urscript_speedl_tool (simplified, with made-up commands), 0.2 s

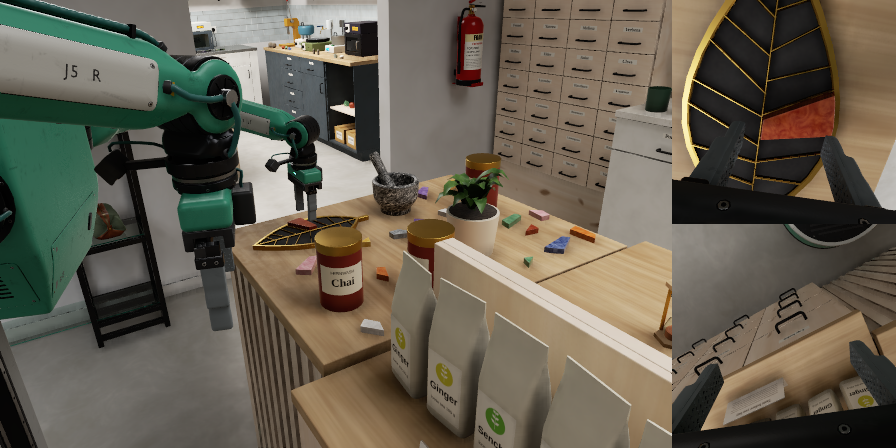R -140 292 494, 0 100 0, -16 0 99, 110. L -106 521 1250, -3 100 0, -46 -1 89, 67. Base. Camera 581, -2 41 91, 100 5 0

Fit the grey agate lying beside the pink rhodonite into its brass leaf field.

right: speedl(in_tool([0.000, 0.000, 0.000, 0.00, 0.00, 0.00]), a=5)
right: rq_move(0)
left: speedl(in_tool([-0.007, -0.238, -0.050, 0.01, -0.03, 0.57]), a=5)
left: rq_move(100)
set_base([0.000, 0.000, 0.00])
